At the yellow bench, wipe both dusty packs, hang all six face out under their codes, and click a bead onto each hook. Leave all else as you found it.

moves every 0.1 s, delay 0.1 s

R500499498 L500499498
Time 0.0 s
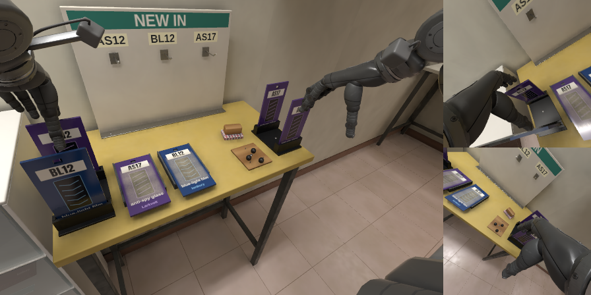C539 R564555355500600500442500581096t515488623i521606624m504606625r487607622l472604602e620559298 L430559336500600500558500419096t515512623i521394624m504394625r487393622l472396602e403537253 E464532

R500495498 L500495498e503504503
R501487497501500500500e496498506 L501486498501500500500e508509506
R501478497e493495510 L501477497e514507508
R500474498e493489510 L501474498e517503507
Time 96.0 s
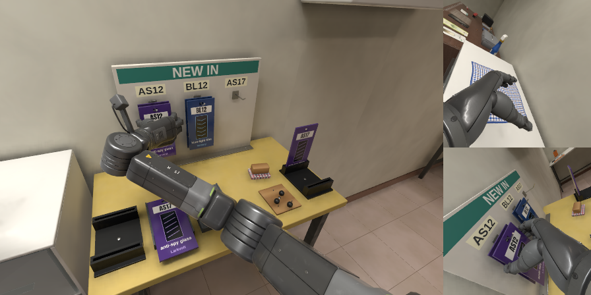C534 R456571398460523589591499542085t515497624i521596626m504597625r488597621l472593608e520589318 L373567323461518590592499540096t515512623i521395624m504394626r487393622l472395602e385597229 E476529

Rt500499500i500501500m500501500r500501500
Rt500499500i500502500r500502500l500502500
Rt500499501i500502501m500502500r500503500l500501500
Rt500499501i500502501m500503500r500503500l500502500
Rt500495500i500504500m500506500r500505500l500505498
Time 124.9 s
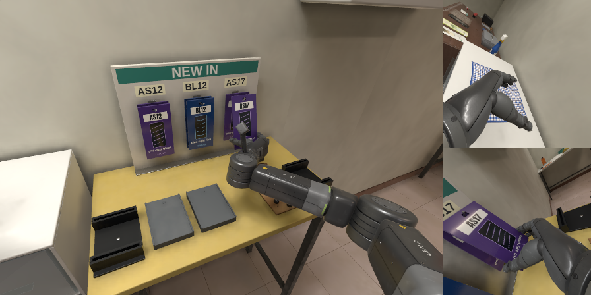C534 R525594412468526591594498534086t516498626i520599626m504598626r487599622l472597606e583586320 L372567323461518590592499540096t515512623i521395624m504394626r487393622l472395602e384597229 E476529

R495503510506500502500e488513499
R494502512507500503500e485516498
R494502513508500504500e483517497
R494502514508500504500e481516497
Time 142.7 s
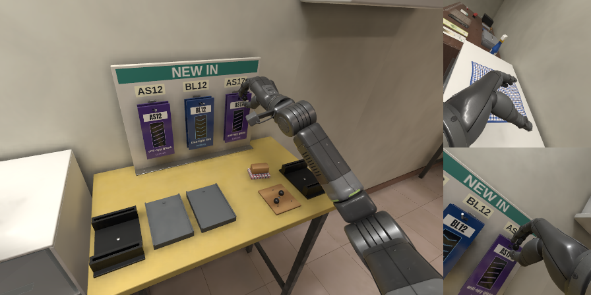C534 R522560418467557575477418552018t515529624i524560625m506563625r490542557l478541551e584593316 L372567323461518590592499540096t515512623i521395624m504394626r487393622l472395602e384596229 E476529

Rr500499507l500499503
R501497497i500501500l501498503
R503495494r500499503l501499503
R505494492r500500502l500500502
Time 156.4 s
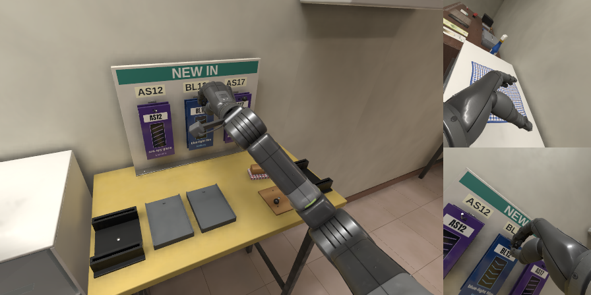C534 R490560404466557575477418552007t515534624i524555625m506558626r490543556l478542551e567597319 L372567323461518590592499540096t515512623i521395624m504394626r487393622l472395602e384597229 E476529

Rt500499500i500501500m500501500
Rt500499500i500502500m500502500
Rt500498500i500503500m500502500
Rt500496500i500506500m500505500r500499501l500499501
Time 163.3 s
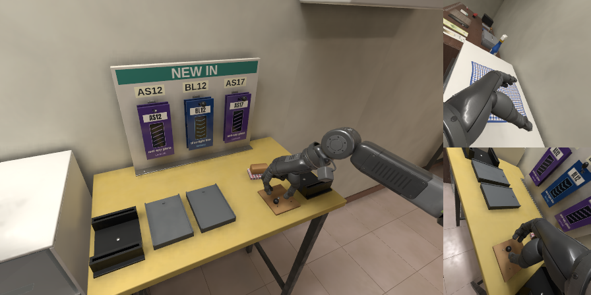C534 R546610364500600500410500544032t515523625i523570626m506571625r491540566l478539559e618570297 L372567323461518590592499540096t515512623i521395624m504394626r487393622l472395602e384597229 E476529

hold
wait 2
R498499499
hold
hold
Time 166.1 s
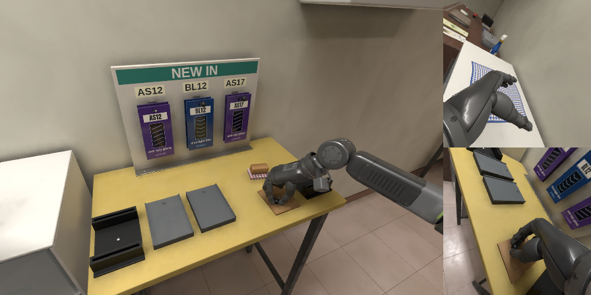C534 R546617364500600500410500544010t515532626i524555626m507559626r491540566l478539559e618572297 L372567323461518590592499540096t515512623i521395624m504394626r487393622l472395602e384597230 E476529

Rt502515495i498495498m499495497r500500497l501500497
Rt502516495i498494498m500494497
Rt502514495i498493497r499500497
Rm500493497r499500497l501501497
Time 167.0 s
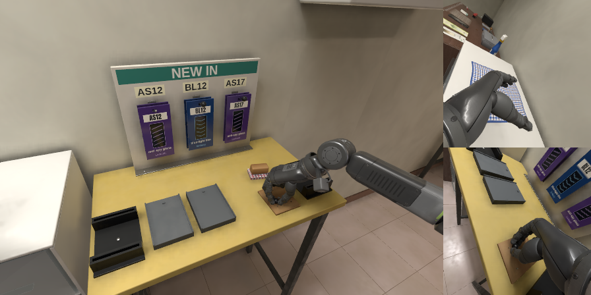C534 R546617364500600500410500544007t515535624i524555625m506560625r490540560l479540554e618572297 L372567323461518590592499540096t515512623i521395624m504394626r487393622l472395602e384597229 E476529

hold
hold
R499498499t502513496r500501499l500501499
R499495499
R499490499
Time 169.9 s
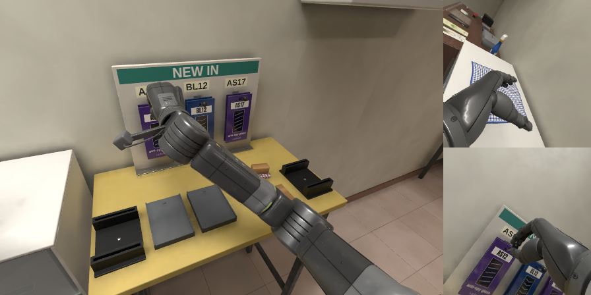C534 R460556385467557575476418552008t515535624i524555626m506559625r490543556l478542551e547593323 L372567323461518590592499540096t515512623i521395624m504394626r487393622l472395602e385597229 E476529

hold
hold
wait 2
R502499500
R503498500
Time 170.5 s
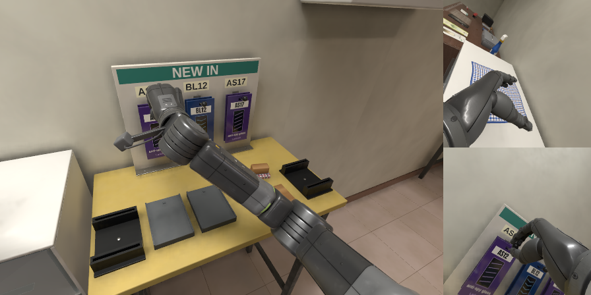C534 R460557385466557575476418552008t515535624i524555626m506559625r490543556l478542551e547594322 L372567323461518590592499540096t515512623i521395624m504394626r487393622l472395602e384597229 E476529

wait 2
R501499499
hold
R500501501
R498505505
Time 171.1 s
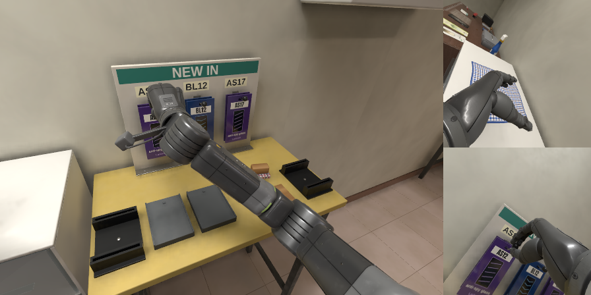C534 R461557385466557575476418552008t515535624i524555626m506559625r490543556l478542551e547594323 L372567323461518590592499540096t515512623i521395624m504394626r487393622l472395602e384597229 E476529

R497506507
R498505506
R499502505
R499502504
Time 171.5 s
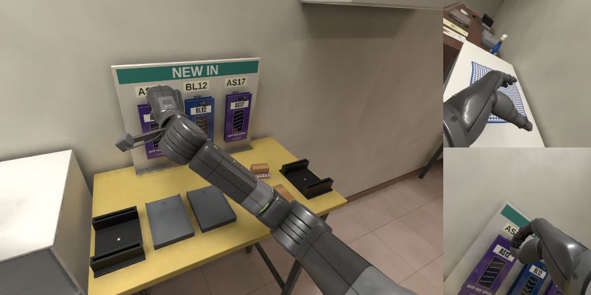C534 R459559388466557575476418552008t515535624i524555626m506559625r490543556l478542551e546595322 L372567323461518590592499540096t515512623i521395624m504394626r487393622l472395602e384597229 E476529

R499502503
hold
hold
hold
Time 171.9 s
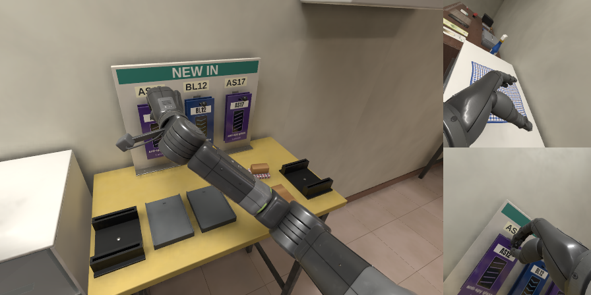C534 R459560389467557575476418552008t515535624i524555626m506559625r490543556l478542551e546595322 L372567323461518590592499540096t515512623i521395624m504394626r487393622l472395602e384597229 E476529

Rt501506499i499497499m500496499
Rt501500500i500499500m500499500
Rt500499500i500501500m500501500
Rt500499500i500502500m500502500
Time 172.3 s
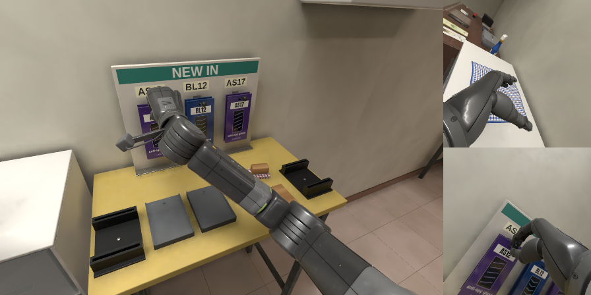C534 R459560389466557575476418552009t514534625i524556626m506560625r490543556l478542551e546595322 L372567323461518590592499540096t515512623i521395624m504394626r487393622l472395602e384597229 E476529

Rt500498500i500503500m500502500
Rt500497500i500503500m500502500
Rt500497500i500504500m500504500
hold
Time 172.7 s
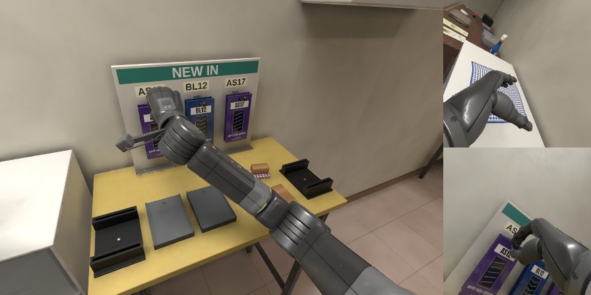C534 R459560389466557575476418552014t514531625i524558626m506562626r490543556l478542551e546595322 L372567323461518590592499540096t515512623i521395624m504394626r487393622l472395602e384597229 E476529

Ri500505500m500501500r500498502l500498502
Rm500498500r500498506l500498505
Ri500502500m500498500r500500505l500499504
Rr500499503l500500503
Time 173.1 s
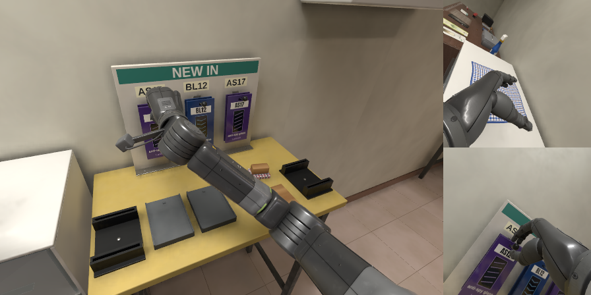C534 R459560389466557575476418552019t514530625i524563626m506565626r490541558l478540553e546595322 L372567323461518590592499540096t515512623i521395624m504394626r487393622l472395602e384597229 E476529

R502498498r500500502
R504496495l500500502
R506493493r499501503
R507492492r500500502
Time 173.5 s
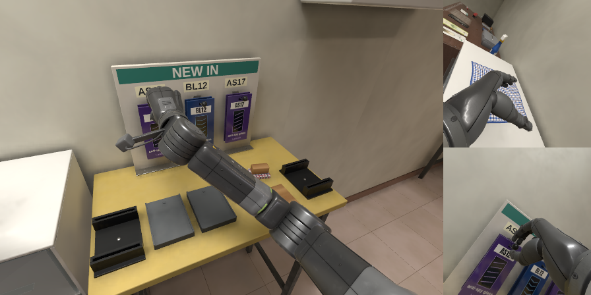C534 R459560389466557575476418552019t514530625i524564626m506563626r490541562l478540556e546595322 L372567323461518590592499540096t515512623i521395624m504394626r487393622l472395602e384597229 E476529

R506493493r500500502l501500502
hold
R501498498r500499501
Rr500499501l500499501
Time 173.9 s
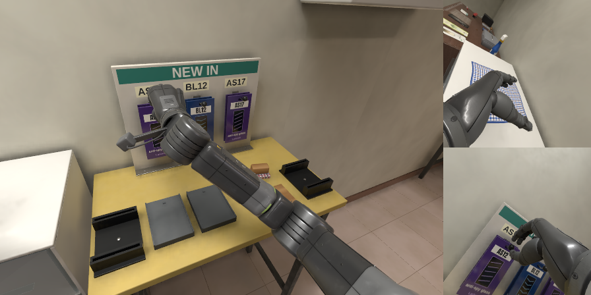C534 R461558386466557575476418552019t514530625i524564626m506563626r490541565l478540558e547595322 L372567323461518590592499540096t515512623i521395624m504394626r487393622l472395602e384597229 E476529

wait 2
Rt501504500i500496500m500497500
Rt501506500i500494500m500495500
Rt500506500i500493500m500494500
Rt500506500i500493500m500494500
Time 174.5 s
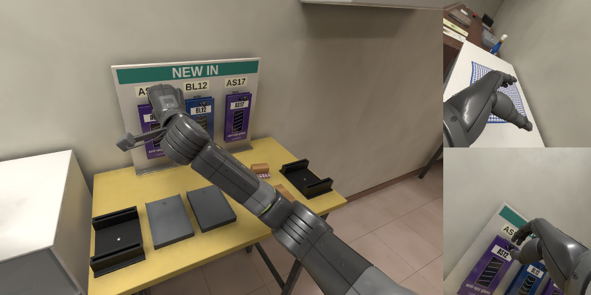C534 R461558386466557575476418552013t515533625i524561626m506561626r490540566l478539559e547595322 L372567323461518590592499540096t515512623i521395624m504394626r487393622l472395602e384597229 E476529

Rt500505500i500493500m500494500
Rt500505500i500494500m500494500
Rt500505500i500496499m500495500
Rt500507498i499495498m500496498
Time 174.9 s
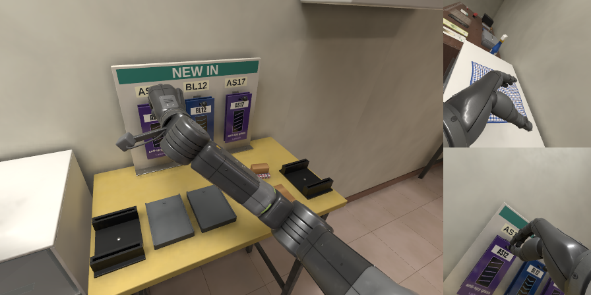C534 R461558386466557575476418552000t515539625i524553626m506553626r490540566l478539559e547595322 L372567323461518590592499540096t515512623i521395624m504394626r487393622l472395602e384597229 E476529

Rt501512496i498494498m500495497r500501498l501501498
R501499500t501510497i499497499r500500497
Rt501505499i500500499m500499500r500500497l501501497
R501500501t501503499r500500497
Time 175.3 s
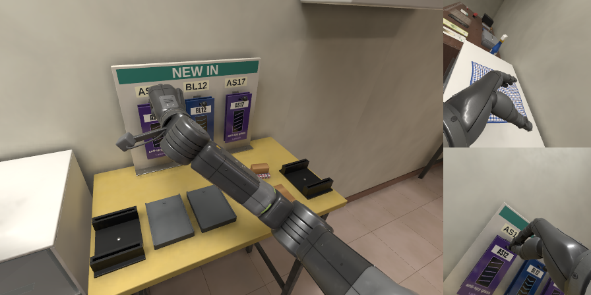C534 R461558386466557575476418552000t514542624i523549625m507550625r490541564l479540558e547595322 L372567323461518590592499540096t515512623i521395624m504394626r487393622l472395602e384597229 E476529

R500501502i500500499l500500498
R500502503r500501500l500499500
R499502503i501501500r500500501l500500501
R499505504
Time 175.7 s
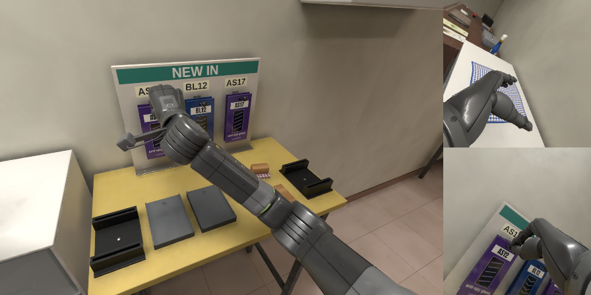C534 R460558387466557575476418552000t514540625i523548625m506550625r490541562l479540556e547595322 L372567323461518590592499540096t515512623i521395624m504394626r487393622l472395602e384597229 E476529

R498507505t501507498i500500499m500499500l500500501
R498509507t502512496i499498499m500497499
R497511508t502516494i498496498m499496498r500501498l500500498
R497511508e500500500
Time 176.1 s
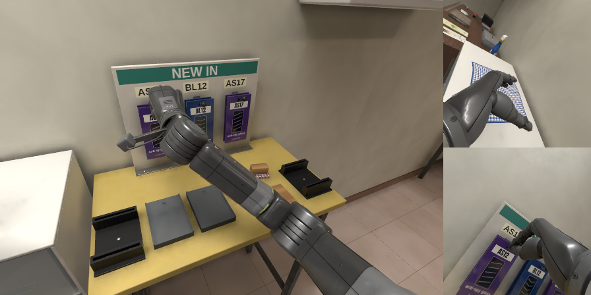C533 R460559389466556575477417551000t514540625i523547625m506548623r490541563l479539557e546595323 L372567323461518590592499540096t515512623i521395624m504394626r487393622l472395602e384597230 E476529

R496512510t502518493i499495498m500496499r500500497
Rt503522491i498493497m500494498r499500497l501501498
Rt503520492i498494497m500495499l501501498
R496512510t502515494i499497498m500497499r500501498l500501498
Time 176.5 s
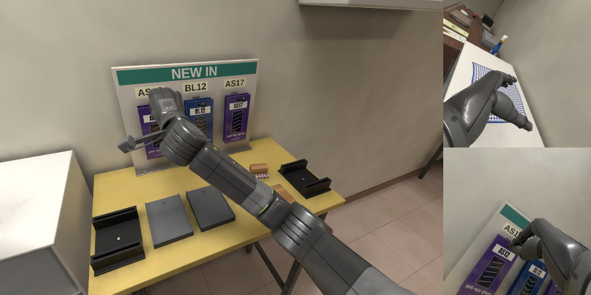C533 R459560390466556576477417551000t514541624i523547624m506547622r490541560l479540554e546595324 L372567324461517590592499540096t515512623i521395624m504394626r487393622l472395602e383597231 E476529

Rt502517494i499496498r500501499
hold
R496513511t502516495
R495514512t502514495i499498499m499498500
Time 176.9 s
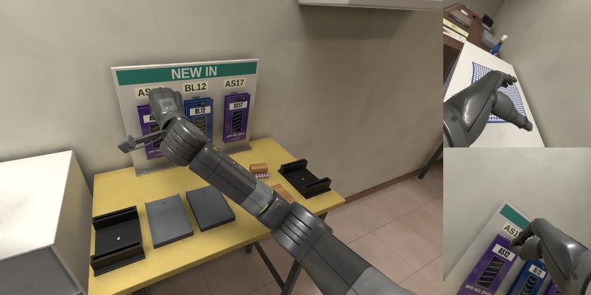C533 R459560390466556576477417551000t515541624i523547624m506547622r490542558l478541553e546595324 L372567324461517590592499540096t515512623i521395624m504394626r487393622l472395602e383597231 E476529

R495515512
R494516513
R495516514t502517494i498496498m500497500r500500501
Rt503519492i498495497m500496499
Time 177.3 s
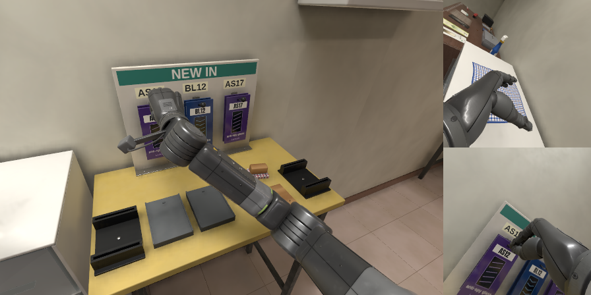C533 R459560390466555576477417550000t514541624i523547624m505546622r490542558l478541553e545595324 L372567324461517590592499540096t515512623i521395624m504394626r487393622l472395602e383597232 E476529

Rt503521492r500500499
Rt503522491i498494497m500495499r500501498l500500499
R496515513i499496498
R498510509t503515494i499498498m500499500r500500501l500500501
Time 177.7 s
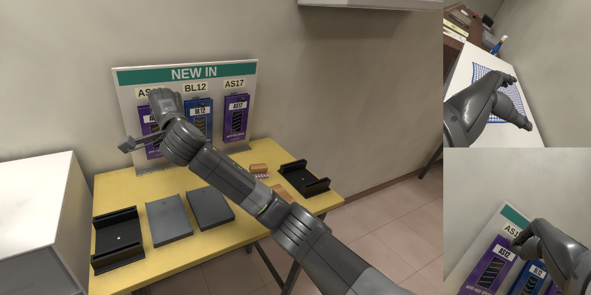C533 R458560390466555576477417550000t514541624i522547624m505546622r490542557l478541552e545595324 L372567324461517590592499540096t515512623i521395624m504394626r487393622l472395602e383597232 E476529

R501505505t501503498i501506500m500507502r500500504l500500503
R502500501t501494500i502511501m501512503r500496506l501498507
R504496498t501492500i501511500m501512503r500498507
R504494496t500492501i501509500m501512504
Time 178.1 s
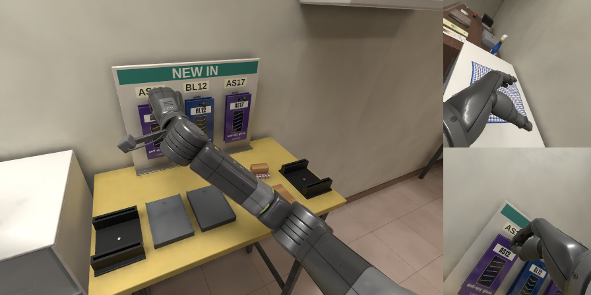C533 R460560388466557575476418552000t515541624i523552625m506549621r490541561l478540555e547595323 L372567324461518590592499540096t515512623i521395624m504394626r487393622l472395602e384597230 E476529

R504494494t500496500i500504500m501511504r500500502l500500502
Rt500499500m500504501r500500501
Ri499499500m500499500
hold
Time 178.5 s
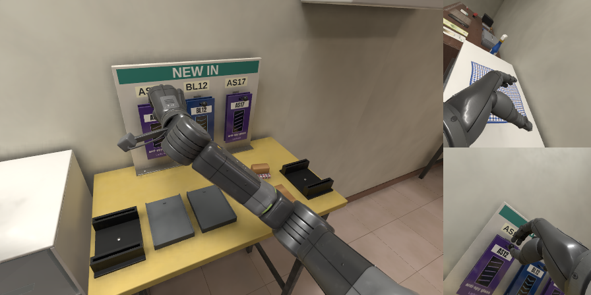C534 R461558386467557575476418552012t515534624i524560625m507562626r490540565l479539559e548595322 L372567323461518590592499540096t515512623i521395624m504394626r487393622l472395602e384596229 E476529

hold
Rt500502500i500498500m500497500
R501499499t500504500i500496500m500495500
Rm500495500
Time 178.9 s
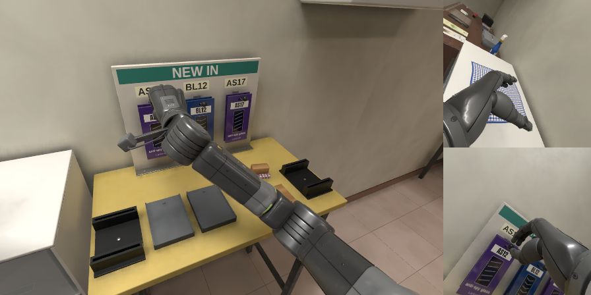C534 R461558386466557575476418552010t515534624i523559625m507559625r490540566l478539560e548595322 L372567323461518590592499540096t515512623i521395624m504394626r487393622l472395602e384597229 E476529

Rt500504500i500496500m500495500
Rt500504500i500496500m500495500
Ri500496500
Rt500504500i500496500
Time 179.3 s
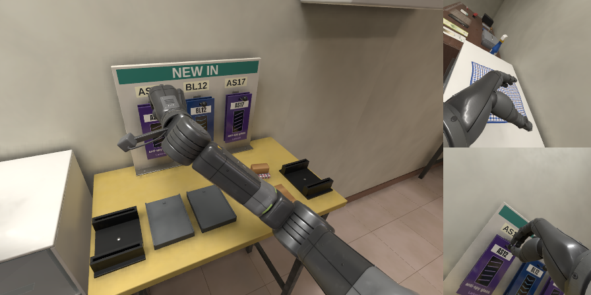C534 R461558386466557575476418552000t515539624i523554625m507553626r490540566l478539560e548595322 L372567323461518590592499540096t515512623i521395624m504394626r487393622l472395602e384597229 E476529

Rt500501500i500499500m500498500
Rt500508497i499496498m499495497r500500499l501500499
R501499500t501516494i498492497m499492496r500500497l501500497
Rt501516494i498492497m499492496
R500500501t500506498i499497499m500497499r500500497l501500497
